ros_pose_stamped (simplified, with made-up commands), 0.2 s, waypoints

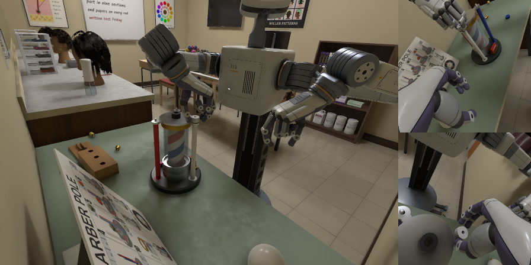R 509 76 246, -1 0 -100, -90 44 1, 29, tips 15 25 124, 24 69 126, 7 69 125, -10 41 66, -21 39 59. L 423 302 224, -1 0 -100, -64 77 1, 41, tips 14 -19 125, 24 -74 125, 6 -74 125, -10 -41 66, -21 -39 60. Base. Camera 932 446 470, -69 -58 -44, -66 75 5
right_pose: {position: {x: 0.5085, y: 0.0764, z: 0.2463}, orientation: {x: 0.531, y: -0.847, z: -0.003, w: 0.001}}
right_gripper: {position: 0.0287}
right_thumb: {thumb_x: 0.0151, thumb_y: 0.0249, thumb_z: 0.1243}
right_index: {index_x: 0.0241, index_y: 0.0685, index_z: 0.1256}
right_middle: {middle_x: 0.0066, middle_y: 0.0687, middle_z: 0.1249}
right_ring: {ring_x: -0.0097, ring_y: 0.0406, ring_z: 0.0660}
right_little: {little_x: -0.0210, little_y: 0.0393, little_z: 0.0593}
left_pose: {position: {x: 0.4227, y: 0.3023, z: 0.2244}, orientation: {x: 0.341, y: -0.940, z: -0.002, w: 0.002}}
left_gripper: {position: 0.0406}
left_thumb: {thumb_x: 0.0145, thumb_y: -0.0188, thumb_z: 0.1246}
left_index: {index_x: 0.0236, index_y: -0.0745, index_z: 0.1254}
left_middle: {middle_x: 0.0064, middle_y: -0.0744, middle_z: 0.1254}
left_ring: {ring_x: -0.0098, ring_y: -0.0405, ring_z: 0.0657}
left_little: {little_x: -0.0215, little_y: -0.0387, little_z: 0.0599}
base: {forward: 0.0000, left: 0.0000, turn_left: 0.000}

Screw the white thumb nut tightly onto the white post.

right_pose: {position: {x: 0.5093, y: 0.0756, z: 0.2473}, orientation: {x: 0.585, y: -0.811, z: 0.001, w: 0.001}}
right_gripper: {position: 0.0292}
right_thumb: {thumb_x: 0.0146, thumb_y: 0.0248, thumb_z: 0.1244}
right_index: {index_x: 0.0243, index_y: 0.0690, index_z: 0.1256}
right_middle: {middle_x: 0.0067, middle_y: 0.0688, middle_z: 0.1249}
right_ring: {ring_x: -0.0098, ring_y: 0.0402, ring_z: 0.0656}
right_little: {little_x: -0.0207, little_y: 0.0392, little_z: 0.0593}
left_pose: {position: {x: 0.4225, y: 0.3018, z: 0.2246}, orientation: {x: 0.341, y: -0.940, z: -0.002, w: 0.002}}
left_gripper: {position: 0.0408}
left_thumb: {thumb_x: 0.0145, thumb_y: -0.0186, thumb_z: 0.1246}
left_index: {index_x: 0.0237, index_y: -0.0752, index_z: 0.1254}
left_middle: {middle_x: 0.0064, middle_y: -0.0742, middle_z: 0.1254}
left_ring: {ring_x: -0.0099, ring_y: -0.0408, ring_z: 0.0648}
left_little: {little_x: -0.0210, little_y: -0.0391, little_z: 0.0595}
